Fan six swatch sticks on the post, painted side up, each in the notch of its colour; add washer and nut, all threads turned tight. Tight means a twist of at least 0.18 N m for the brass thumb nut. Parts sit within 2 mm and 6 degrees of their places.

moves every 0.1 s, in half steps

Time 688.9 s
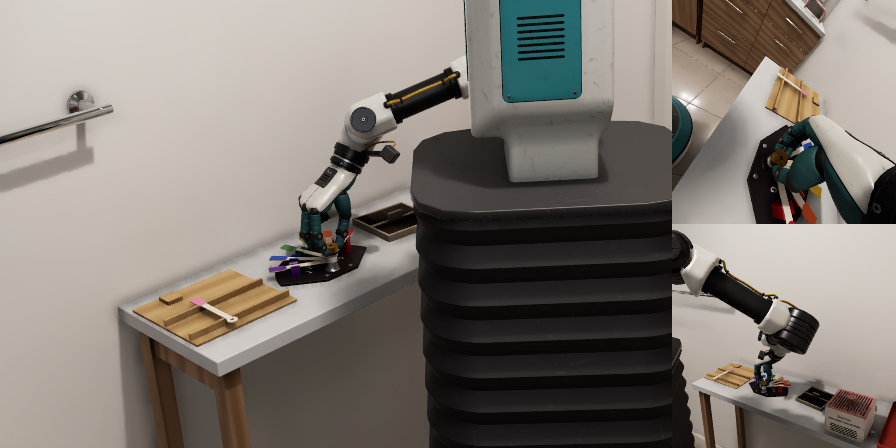C523 R480697703501600500411501454017t514530624i524562626m506562625r490542557l478541551e571615704

R501498496500568503500r500502499l500501499
R501498496500570503500
R500498494500572500500
R500498494500574500500
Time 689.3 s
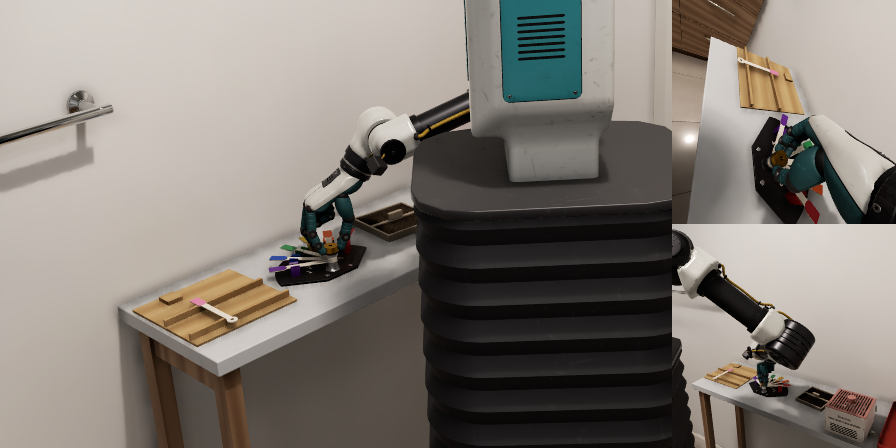C523 R480697703500600500400500499017t513529624i524562626m506561625r490543556l478542550e579622696

R498498496500586500500
R498498496500600500500
R498498496500612500500
R498498496501616498500
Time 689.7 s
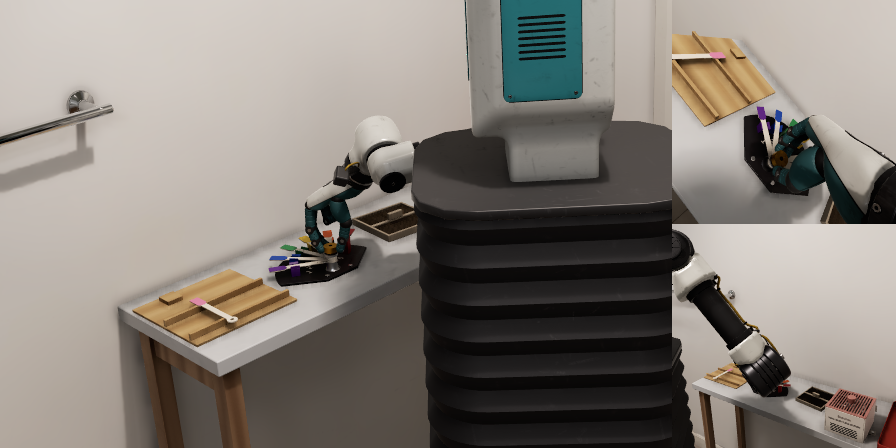C523 R480697703500600500419500558017t513529624i524562626m506561625r490543556l478542550e579637678

R498498496501618498500
R498498496501618498500
R495498496500618500500
R495498496500616500500
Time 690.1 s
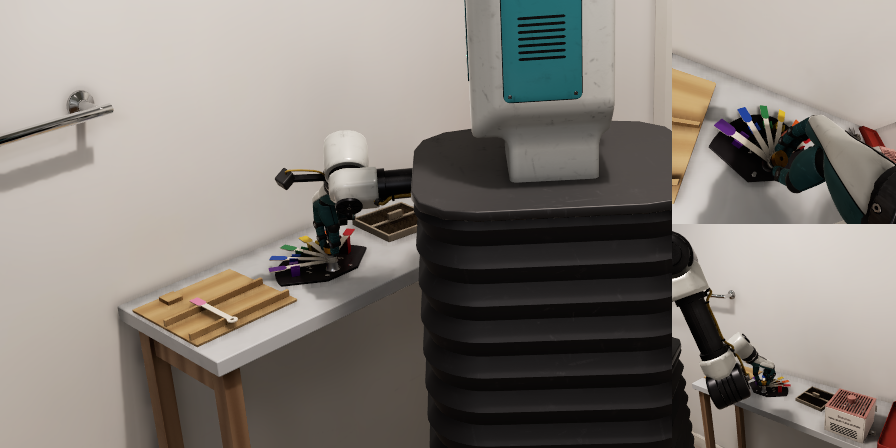C523 R480698703500600500485500599017t513529624i524561626m506561625r490543556l478542550e563650659

R495498496500616500500
R495498496498616499500
R495496496500586497500t505514496m500495498
R495496496500544497500
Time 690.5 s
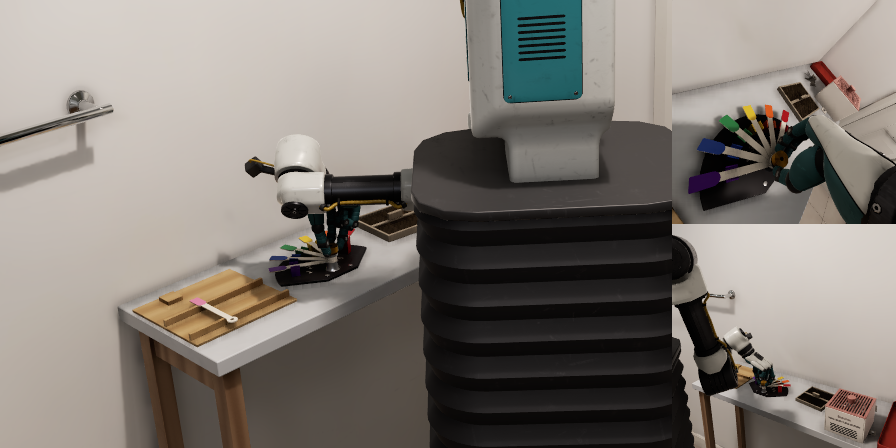C523 R480698703500600500554500584017t513529624i524561626m506562625r490543556l478542550e543651656

hold
hold
Rt504512497i498491497m500495498
Rt502506499i499496499m500498499
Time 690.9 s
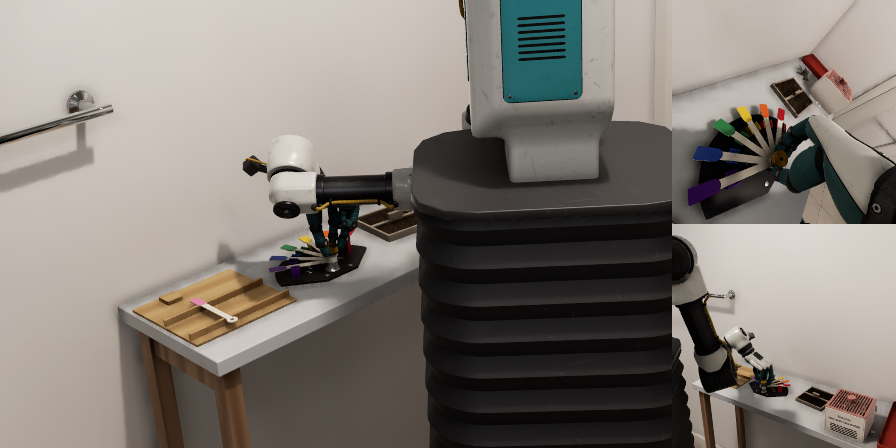C523 R480697703500600500558500581018t513529624i524562626m506562625r490543556l478542550e541651656

Rt500499500i500501500m500501500
Rt500498500i500502500m500503500
Rt500496500i500504500m500504500
Rt501494500i500508500m500507500r500499502l500499501
Rt501497500i500506499m500507499r500498506l501498505
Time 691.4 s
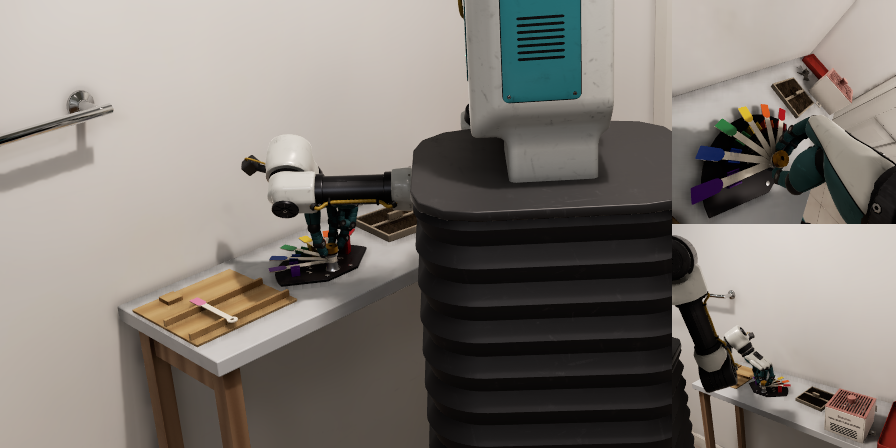C523 R480697703500600500558500581027t513525624i524567626m506567625r490543556l478542551e541651656

Rt501499500m500503500r500498504l500498504
Rr500497504l501499506
R501498498500470500500t501500500i500499500r500498504
R501498498500428500500i500499500l501500504
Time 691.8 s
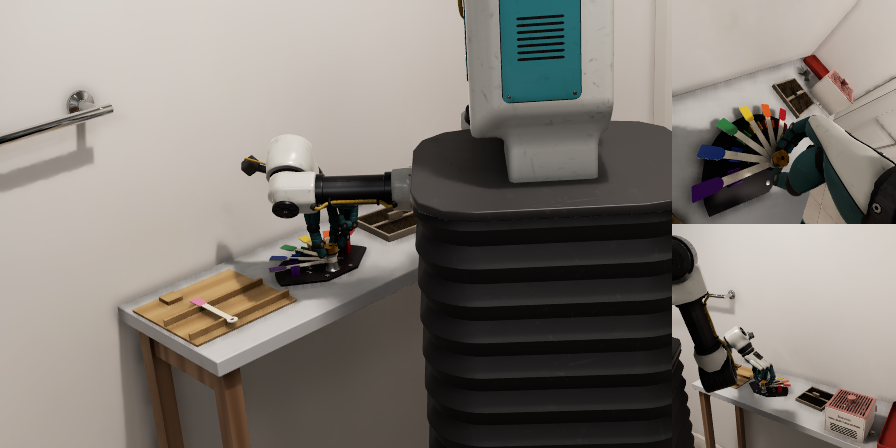C523 R479697703500600500553500585032t514524624i524570625m506570625r490539562l479539557e542651655

R501498498502396501500l500500502
R501496498502386501500r500500502
R503496497502384501500
R501496498500384500500r500501501
